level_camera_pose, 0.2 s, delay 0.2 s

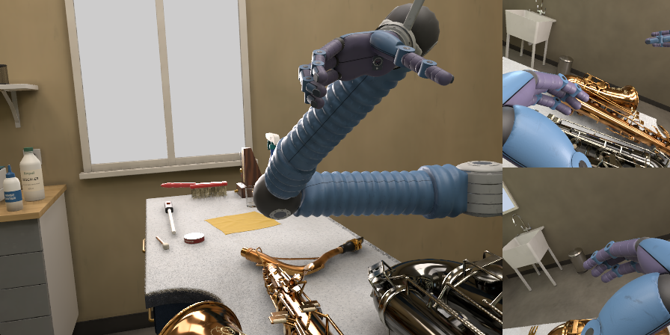R 147 -13 496, -1 42 -91, -100 -1 0, 116, tips 15 -27 139, 23 111 142, 6 111 142, -11 111 137. L 524 68 514, -69 49 54, 64 4 77, 116, tips 15 27 139, 23 -111 142, 6 -111 142, -11 -111 137. Camera 415, -1 16 99, 100 5 0
R537497374499542409400499500116t500500500i500500500m500500500r500500500 L631517379431549554564504577116t500500500i500500500m500500500r500500500

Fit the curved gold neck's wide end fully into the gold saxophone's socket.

R534506383492545411403477498098t500513502i500486500m500485500r500486500 L631517378
